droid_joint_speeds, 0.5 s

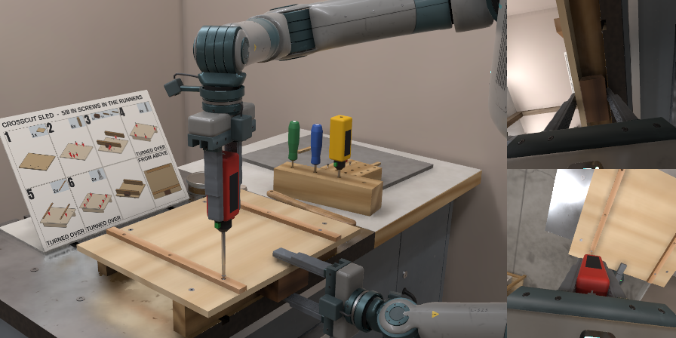R joints 77 6 -86 93 -102 93 105, 544 84 213, -1 0 -100, -32 -95 0, 42. L joints -24 -7 -13 98 -70 24 146, 464 -28 43, 85 -53 0, 0 0 -100, 70. Torso joints 909. Base. Camera 310 1064 624, 18 -93 -32, -98 -19 1

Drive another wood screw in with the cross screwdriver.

[-0.08, 0.00, 0.10, 0.01, -0.09, 0.07, 1.24, 0.75, 0.00, 0.00, 0.00, 0.00, 0.00, 0.00, 0.00, 0.46, 0.000, 0.000, 0.000, 0.000]
